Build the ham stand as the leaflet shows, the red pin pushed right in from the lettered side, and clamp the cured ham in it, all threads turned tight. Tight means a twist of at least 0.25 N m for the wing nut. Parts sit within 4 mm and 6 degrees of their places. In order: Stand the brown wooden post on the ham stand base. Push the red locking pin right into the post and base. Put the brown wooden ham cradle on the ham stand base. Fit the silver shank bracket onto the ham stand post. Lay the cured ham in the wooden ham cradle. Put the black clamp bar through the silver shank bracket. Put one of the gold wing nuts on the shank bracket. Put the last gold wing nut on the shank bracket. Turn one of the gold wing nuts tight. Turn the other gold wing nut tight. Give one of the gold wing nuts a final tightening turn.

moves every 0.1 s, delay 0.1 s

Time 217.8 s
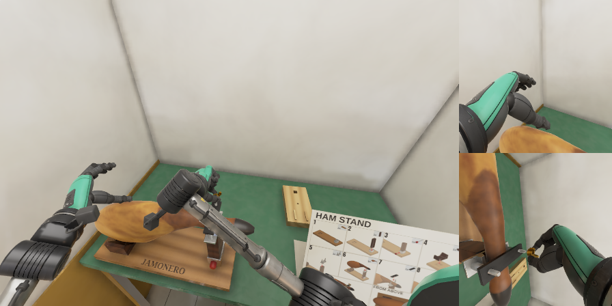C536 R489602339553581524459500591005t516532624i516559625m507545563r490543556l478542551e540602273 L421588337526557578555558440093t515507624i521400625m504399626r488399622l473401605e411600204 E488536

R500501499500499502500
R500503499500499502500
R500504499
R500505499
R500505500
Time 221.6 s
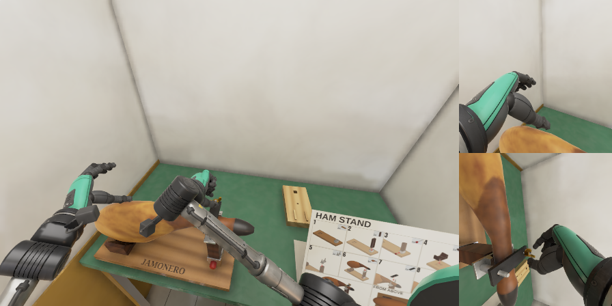C536 R485601336551582525458499591013t515528624i515567626m506544573r490540566l478540559e538601273 L421588337526557578555558440093t515507624i521400625m504399626r488399622l473401605e411600204 E488536

R503470491498496501500m500499501e502492515
R523479496497493501500m500500501e517500505
R543494503497490501500e536508496
R555506509496488501500e551511488
R558510511496488501500e555509484
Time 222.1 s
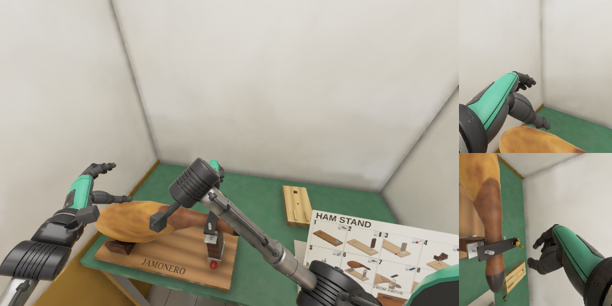C536 R499594335546585528445502584013t515527624i515567626m506544574r490540566l478540559e551602275 L421588337526557578555558440093t515507624i521400625m504399626r488399622l473401605e411600204 E488536

R557509511497489502500
R557511510497489502500
R557510510496488502500
R557509510496488501500
R558509511497488501500
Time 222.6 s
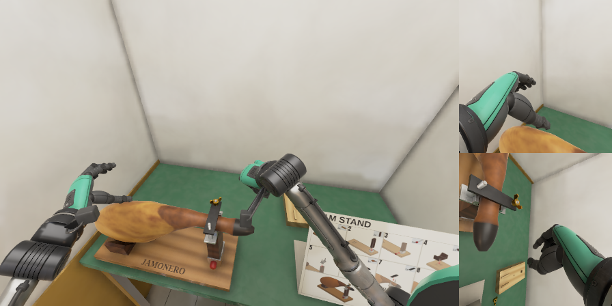C536 R527599340537588531429505570013t515527624i515567626m506544574r490540566l478540559e578602263 L421588337526557578555558440093t515507624i521400625m504399626r488399622l473401605e411600204 E488536

R558510511497489502500e537490474
R555509510497489502500e529491477
R549508508497490501500
R539506506498492501500
R528505505498495501500
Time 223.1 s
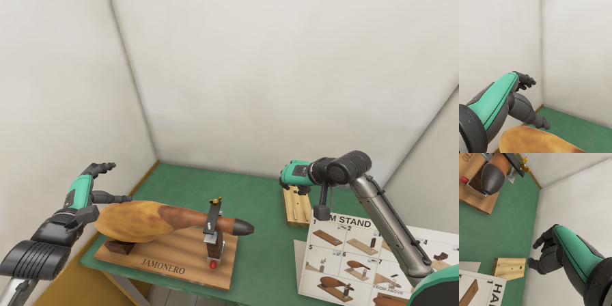C536 R553603345529590533417506555013t515527624i515567626m506544574r490540566l478540559e592597252 L421588337526557578555558440093t515507624i521400625m504399626r488399622l473401605e410600204 E488536

R517503503499497500500
hold
hold
hold
hold
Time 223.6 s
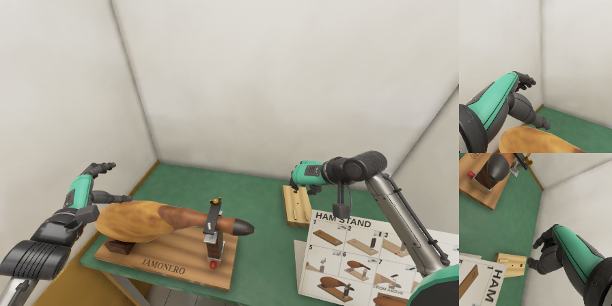C536 R557604345528590533415507552013t515527624i515567626m506544574r490540566l478540559e594596251 L421588337526557578555558440093t515507624i521400625m504399626r488399622l473401605e411600204 E488536

B500499501
B498497507
B494492519
R501500500 B490485533
B486479546
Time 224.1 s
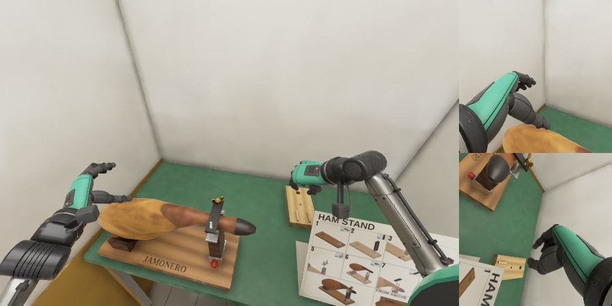C536 R558603345528590533415507552013t515527624i515567626m506544574r490540566l478540559e596596251 L422588337526557578555558440093t515507624i521400625m504399626r488399622l473401605e412600204 E488536

B483474558
B481470567
B480466574
B478464578
B478464579
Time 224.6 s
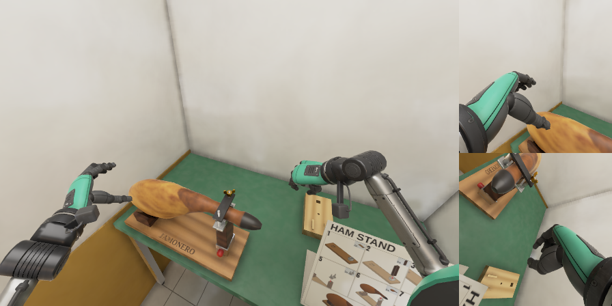C536 R557603346528590533415507553013t515527624i515567626m506544574r490540566l478540559e595596251 L421588337526557578555558440093t515507624i521400625m504399626r488399622l473401605e411600204 E488536

B479465577
B480467572
B481471565
B484476555
B487481543
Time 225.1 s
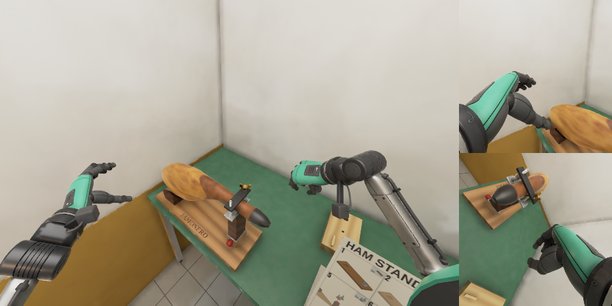C536 R557604346528590533415506553013t515527624i515567626m506544574r490540566l478540559e593596252 L421587337526557578555558440093t515507624i521400625m504399626r488399622l473401605e410600205 E488536

B491487530
B496493515
hold
hold
hold
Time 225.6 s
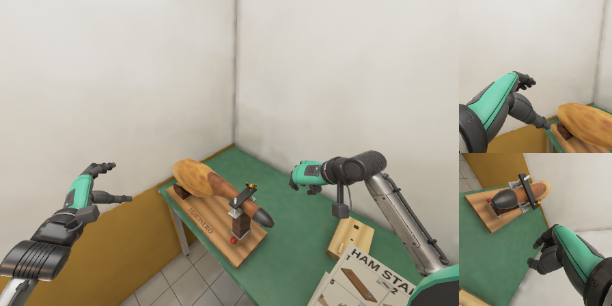C536 R557604346528590533415507553013t515527624i515567626m506544574r490540566l478540559e594596251 L421588337526557578555558440093t515507624i521400625m504399626r488399622l473401605e411600204 E488536

hold
hold
hold
hold
hold
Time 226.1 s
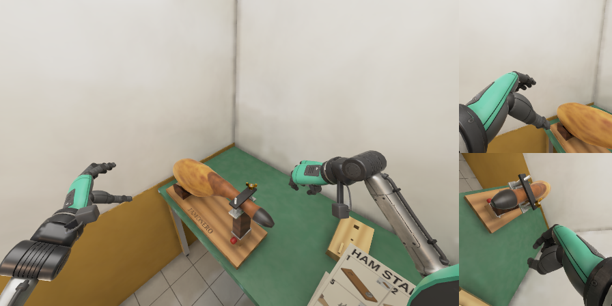C536 R557604346528590533415507553013t515527624i515567626m506544574r490540566l478540559e594596251 L421588337526557578555558440093t515507624i521400625m504399626r488399622l473401605e410600205 E488536

E500501
E497511
E490530
E484548
E484550
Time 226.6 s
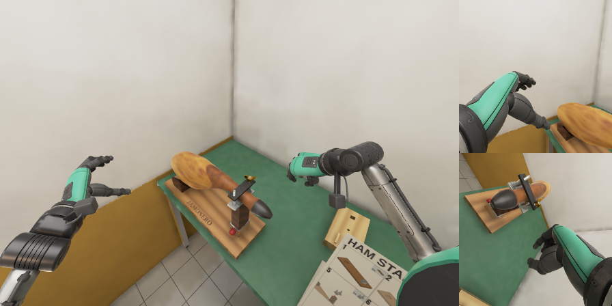C541 R554602348527590534414507550013t515527624i515567626m506544574r490540566l478540559e593594255 L418586335523557579557558441093t515507624i521400625m504399626r488399622l473401605e411598203 E486541

hold
hold
hold
hold
hold
hold
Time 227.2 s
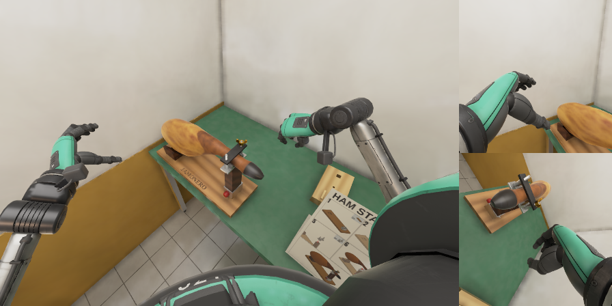C548 R549599352525590535412507547013t515527624i515567626m506544574r490540566l478540559e592592260 L414583334520557580559558444093t515507624i521400625m504399626r488399622l473401605e412596201 E484548

hold
R505503499499497500500t500496500i500504499
R512506498498494500500t500495500
R522510497497489501500i500504500
R530514496496485502500
R534517495495482502500
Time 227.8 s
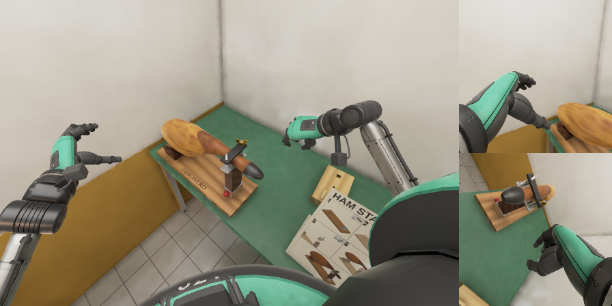C548 R557603351519592535406507533020t515523624i515571625m506544574r490540566l478540559e596589257 L414583334520557580559558444093t515507624i521400625m504399626r488399622l473401605e412596201 E484548

R536517495494481501500
R536517495494481501500
R536517495495481501500
R536518495495481501500
R536518495494481501500
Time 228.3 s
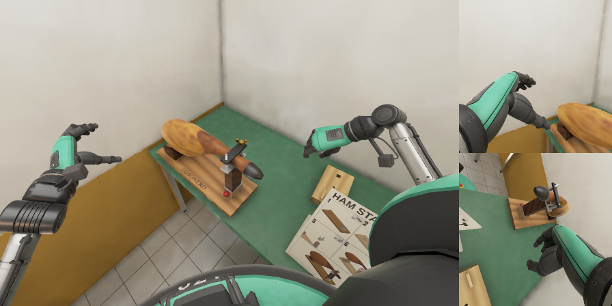C548 R575612348506595530400507499020t515523624i515571626m506544574r490540566l478540559e602584257 L414583334520557580559558443093t515507624i521400625m504399626r488399622l473401605e412596201 E484548

R536518495494481501500
R537520493494481501500
R538524489495482501500
R539527484495484501500
R537529478496488500500
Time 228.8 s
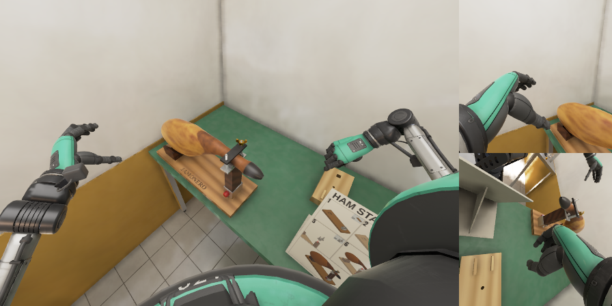C548 R594624343496598521406503467020t515523624i515571626m506544574r490540566l478540559e607578263 L414583334520557580559558443093t515507624i521400625m504399626r488399622l473401605e412596201 E484548

R535530474498492500500
R531532470499496499500
R528532469499498499500
R527532468
R526531469
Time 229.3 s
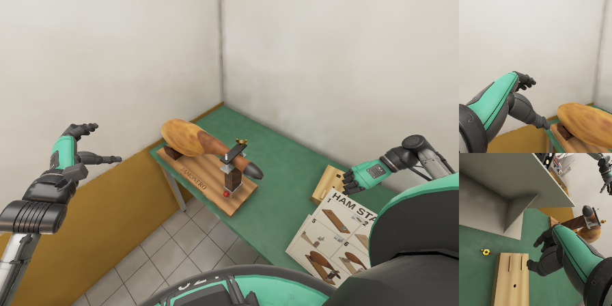C548 R610640328494598519409502459020t515523624i515571626m506544574r490540566l478540559e608578256 L414583334520557580559558444093t515507624i521400625m504399626r488399622l473401605e412596201 E484548

R522533472
R518534477
R512535484
R507534491
R502528496
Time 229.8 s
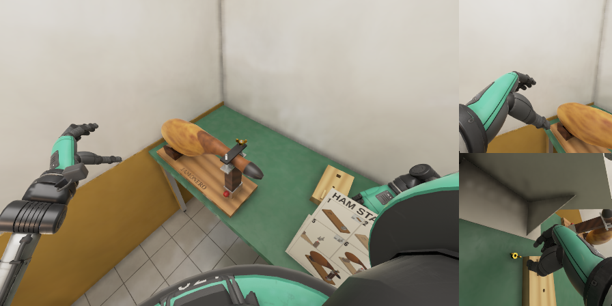C548 R619658318494598518409502459020t515523624i515571626m506544574r490540566l478540559e606580255 L414583334520557580559558444093t515507624i521400625m504399626r488399622l473401605e412596201 E484548

R500519499
R500510500
hold
hold
hold
Re503497500
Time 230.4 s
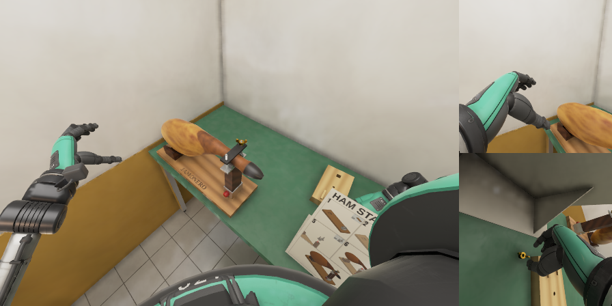C548 R619663318495598518409503459020t515523624i515571626m506544574r490540566l478540559e605581258 L414583334520557580559558444093t515507624i521400625m504399626r488399622l473401605e412596201 E484548

Re509489501
R501499501e514483502
Re514481503
Re513481505
Re512480506
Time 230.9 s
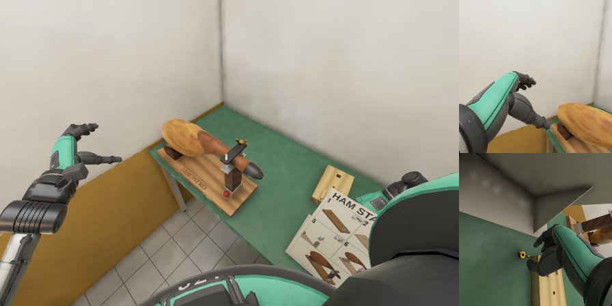C548 R619663318495598518409503459020t515523624i515571626m506544574r490540566l478540559e610574259 L414583334520557580559558443093t515507624i521400625m504399626r488399622l473401605e412596201 E484548

R501499500e511481508
Re508483508
hold
hold
hold
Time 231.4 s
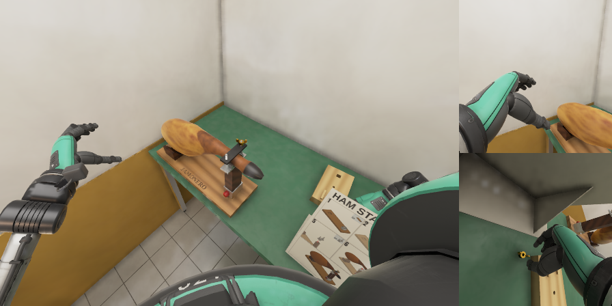C548 R619663317495598518409502459020t515523624i515571626m506544574r490540566l478540559e614567262 L414583334520557580559558444093t515507624i521400625m504399626r488399622l473401605e412596201 E484548

hold
R500505501
R500510501
R499514501
R498516500
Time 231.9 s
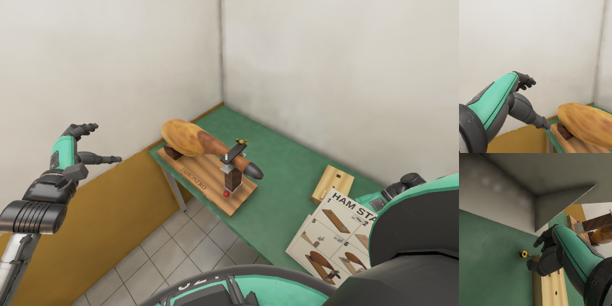C548 R619667318494598518409502459020t515523624i515571626m506544574r490540566l478540559e611571264 L414583334520557580559558444093t515507624i521400625m504399626r488399622l473401605e412596201 E484548

R499516501
R499516501501499500500
R500514501
R499512500
hold
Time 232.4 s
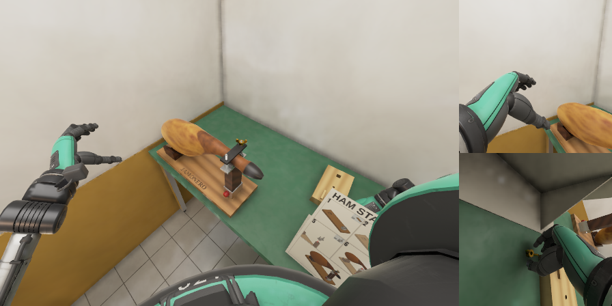C548 R619674318494598519409502459020t515523624i515571626m506544574r490540566l478540559e605577270 L414583334520557580559558444093t515507624i521400625m504399626r488399622l473401605e412596201 E484548

hold
R501500500
hold
hold
Rt500502501i500496500
R501500500t500505501i500494500
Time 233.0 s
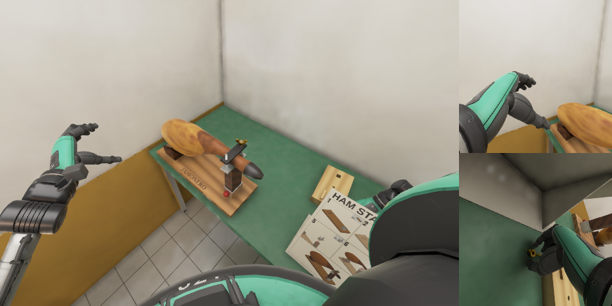C548 R619675318494598519409503459020t515523624i515571626m506544574r490540566l478540559e605577270 L414583334520557580559558444093t515507624i521400625m504399626r488399622l473401605e412596201 E484548

Rt500505500i500494500
Rt500506500i500494500
Rt500506500i500494500
Ri500493500
Rt500505500i501493500
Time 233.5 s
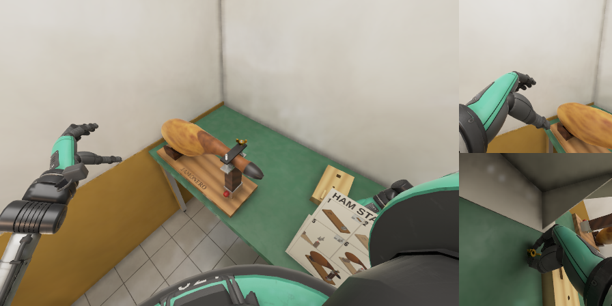C548 R619675318494598519409502459008t515531625i515563626m506544574r490540566l478540559e605577270 L414583334520557580559558444093t515507624i521400625m504399626r488399622l473401605e412596201 E484548

Rt500506499i501492499
R501500500i501493498
Rt501512496i502488495m500500497r500500498l501500499
Rt502518493i503483493r500500497l501500497
Rt502514496i502488496m500500497
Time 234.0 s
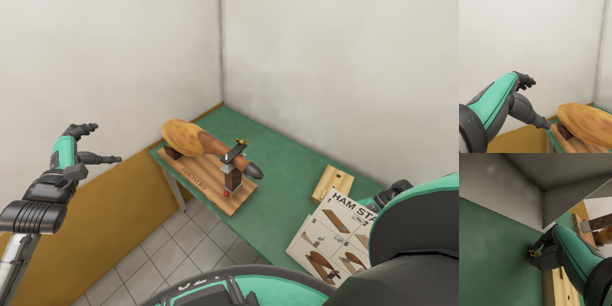C548 R619675318494598519409503459004t514532625i516559626m506544573r490540565l479540558e605577270 L414583334520557580559558444093t515507624i521400625m504399626r488399622l473401605e412596201 E484548

Rt502509498i501493498m500500497r500500497
Rm500500497r500500497l500500498
Rm500500497l500500498
Rt502509497m500500497r500500497l500501498
R500496500
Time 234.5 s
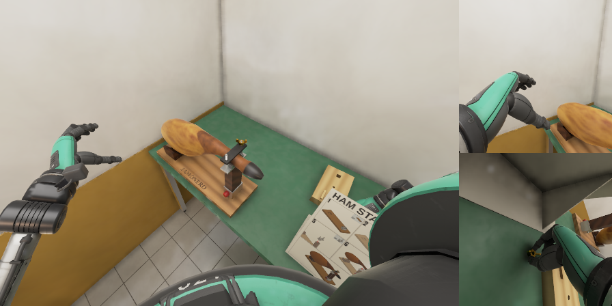C548 R619675318494598519409503459005t515532625i516560626m506544568r490540561l479540555e605577270 L414583334520557580559558444093t515507624i521400625m504399626r488399622l473401605e412596201 E484548

R501488500m500500497r500501497l500501498
R501479500e519482485
R501471499
R498467502500501500500i501491497m500501498r500501499l500501499
R494465508t502511497i502489497
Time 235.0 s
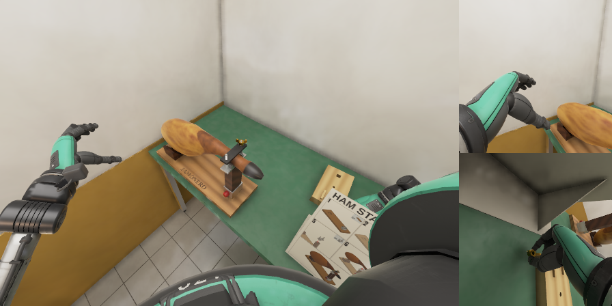C548 R619666318495598519409503458005t515533624i516560626m507544565r490541557l478541552e614567263 L414583334520557580559558443093t515507624i521400625m504399626r488399622l473401605e412596201 E484548

R485468518500500500500t502513496i502488496
R475473529t502515495i502486495m500500499r499501499l500500499
R467478536t502513496i502488496
R464481539500500501500t501508498i501493498
R463481539
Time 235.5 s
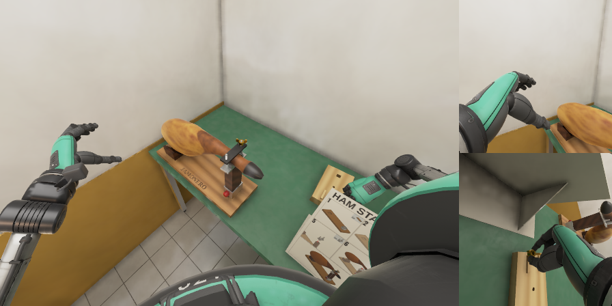C548 R608652331495598519409503459005t515533624i516559626m507545563r490542556l478542551e615563267 L414583334520557580559558444093t515507624i521400625m504399626r488399622l473401605e412596201 E484548

R464481539
R463479537
R462476534
R462472529
R461468523e495496514
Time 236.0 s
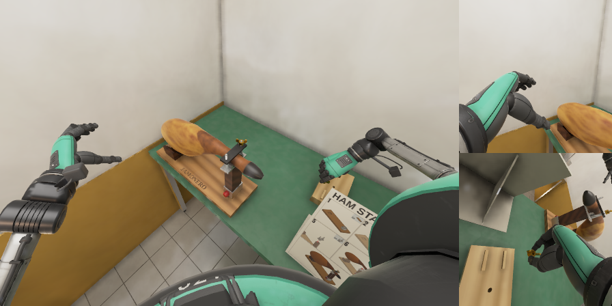C548 R589641349495598519409503459005t515532624i516560626m507545563r489542556l478542551e609567277 L414583334520557580559558444093t515507624i521400625m504399626r488399622l473401605e412596201 E484548

R462463517
R463460510
R464459505t502510497i502490497
R464458503t501509498i501492498
R464456502
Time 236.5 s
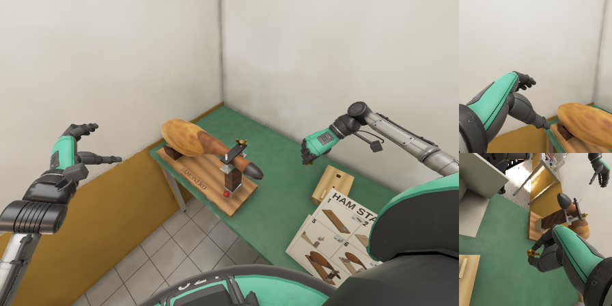C548 R569622356495598519409503459005t515532624i516560626m507545563r489542556l478542551e609563280 L414583334520557580559558444093t515507624i521400625m504399626r488399622l473401605e412596201 E484548

R464456501i501492497l501500501
R464457501
R464458501500499501500t502508498
R462460500
R459463498500498500500
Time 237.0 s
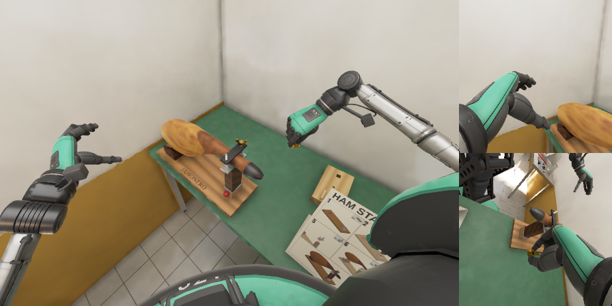C548 R551599356494598519409503459005t515532625i516560625m507545563r489542556l478542552e606562286 L414583334520557580559558444093t515507624i521400625m504399626r488399622l473401605e412596201 E484548

R455468495500496500500
R451474492500495500500
R449481489500494500500
R448488486500492500500
R447493485500491501500
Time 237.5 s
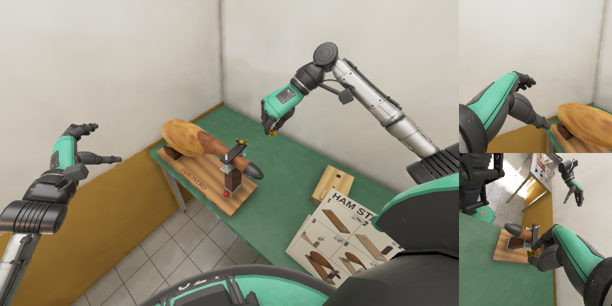C548 R526586352494598519413503452005t516532625i516560625m507545563r489542556l478542552e594565297 L414583334520557580559558444093t515507624i521400625m504399626r488399622l473401605e412596201 E484548

R447497483500491501500
R450501484500491500500
R455507485500492500500
R466514488500494500500t500509497
R480521493500496501500t501511497i502491497
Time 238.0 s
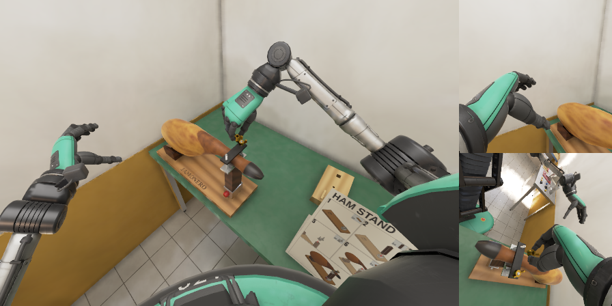C548 R501587344491598517421503439005t516532625i516560625m507545563r489542556l478542552e579570304 L414583334520557580559558444093t515507624i521400625m504399626r488399622l473401605e413596201 E484548

R491523497t500509498i501492498l500500499
R498520498t501508498
R500513499
Rl501500500
hold
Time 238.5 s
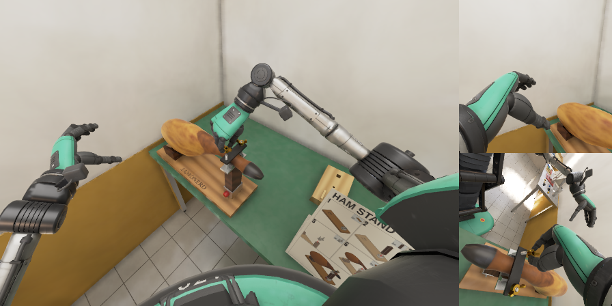C548 R497597343490598517423503437005t515533625i515560626m507545563r489542556l478542551e578573302 L414583334520557580559558443093t515507624i521400625m504399626r488399622l473401605e412596201 E484548

hold
R500501500
R500503499499500499500
R499505498498501499500
R499505499
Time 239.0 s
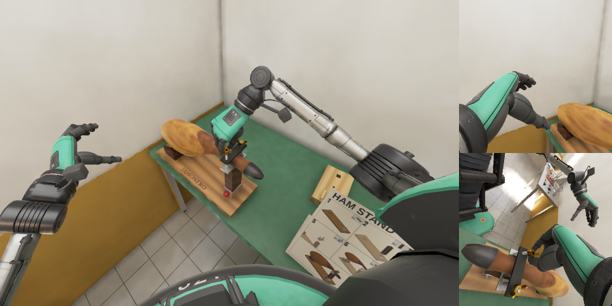C548 R497598343491598515422502437005t515533625i515560626m507545563r489542556l478542551e578573302 L414583334520557580559558443093t515507624i521400625m504399626r488399622l473401605e412596201 E484548

R499505499499500500500
R500505500
R500505500
R500505500
R500505500
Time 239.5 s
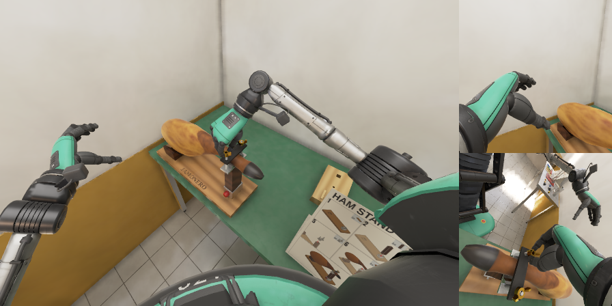C548 R497601343491598515422502437005t515533625i515560626m507545563r489542556l478542551e578574302 L414583334520557580559558444093t515507624i521400625m504399626r488399622l473401605e412596201 E484548

R500505500
R500505500
R500505500
R500505500
hold
